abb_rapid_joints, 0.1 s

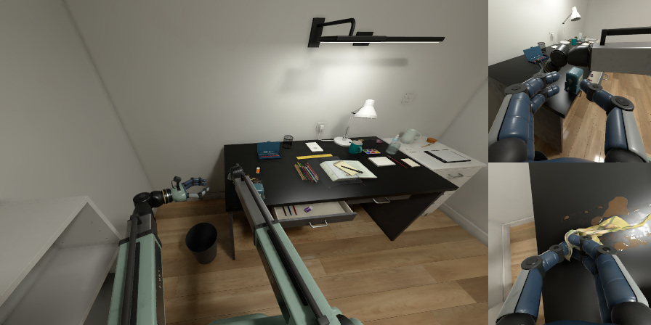R joints -10 83 267 -6 -46 114, 869 -38 778, 61 3 -79, -13 -98 -14, 0, tips 0 -7 146, 12 6 148, -12 5 147. L joints 19 88 56 80 -82 -1, 608 111 997, 44 -88 -17, -89 -45 0, 30, tips 0 24 146, 12 -23 146, -12 -23 146. Torso joints 549. Camera 47 -9 1535, 80 -9 -60, -11 -99 0
T_ROB_R: MoveAbsJ [-10.5,82.8,267.0,-6.4,-45.8,113.9], vmax, fine, tool0;
T_ROB_R: g_MoveTo 0.0;
T_ROB_R: Set_thumb [0.0,-6.7,146.4];
T_ROB_R: Set_index [11.5,5.6,147.7];
T_ROB_R: Set_middle [-11.5,5.5,147.4];
T_ROB_L: MoveAbsJ [19.1,87.8,55.9,80.2,-82.1,-1.1], vmax, fine, tool0;
T_ROB_L: g_MoveTo 30.3;
T_ROB_L: Set_thumb [0.0,24.2,145.5];
T_ROB_L: Set_index [11.5,-23.2,146.3];
T_ROB_L: Set_middle [-11.5,-23.2,146.3];
Set_torso [548.8];

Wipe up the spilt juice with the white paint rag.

T_ROB_R: MoveAbsJ [-11.4,82.7,268.2,-6.5,-45.1,114.5], vmax, fine, tool0;
T_ROB_R: Set_thumb [0.0,4.9,140.8];
T_ROB_R: Set_index [11.5,-4.7,143.1];
T_ROB_R: Set_middle [-11.5,-3.1,143.5];
T_ROB_L: g_MoveTo 30.5;
T_ROB_L: Set_thumb [0.0,24.9,145.1];
T_ROB_L: Set_index [11.5,-23.3,146.0];
T_ROB_L: Set_middle [-11.5,-23.5,146.1];
